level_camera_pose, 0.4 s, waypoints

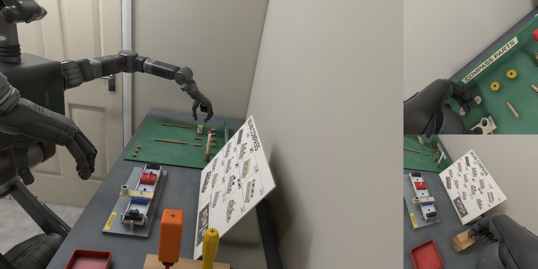R -218 281 388, 0 100 0, 84 0 54, 64, tips 14 7 124, 21 86 126, 4 87 126, -13 87 122, -27 89 109. L 52 500 1232, 0 100 0, -100 0 8, 31, tips 14 -23 124, 24 -70 125, 7 -70 125, -10 -41 66, -22 -39 59. Base. Camera 593, 5 43 90, 99 -11 0
R445570347500600500584500554064t500500500i500500500m500500500r500500500l500500500 L513625558500600500400500508031t500500500i500500500m500500500r500500500l500500500 B500500500

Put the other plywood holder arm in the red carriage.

L513638558500600500400500505031
